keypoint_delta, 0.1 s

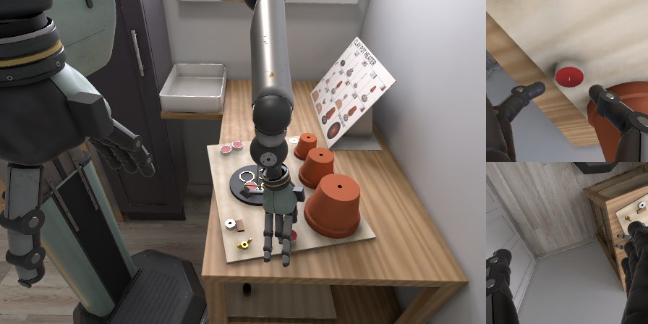R -157 233 206, 0 100 0, 30 0 95, 126, tips 0 -75 145, 23 74 147, 0 74 147, -23 74 147. L 120 586 449, 27 96 -11, 38 0 92, 50, tips 0 35 145, 23 -98 133, 0 -33 146, -23 -102 129. Base. Camera 642, 1 64 77, 100 -1 0

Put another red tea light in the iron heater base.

R500500500t500500500i500500500m500500500 L501504501501500504497500495t500500500i500496496m500500500r500500500 B500500500
